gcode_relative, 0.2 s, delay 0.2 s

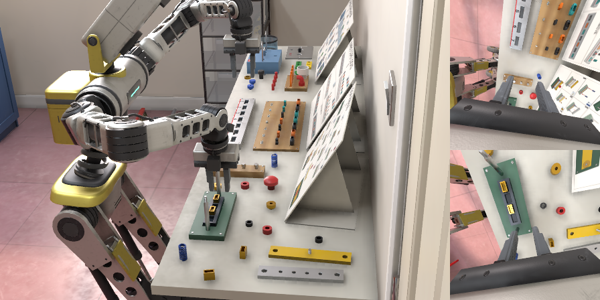R 376 -164 141, 0 10 -99, 100 0 0, 31. L 372 291 289, 0 0 -100, 100 2 0, 47. Base. Camera 709 -1606 986, -19 87 -45, 98 19 -5

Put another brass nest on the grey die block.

T1 G91 G1 X25.0 Y-34.7 Z-22.3 A-2.3 B0.1 C-0.4 S31.1
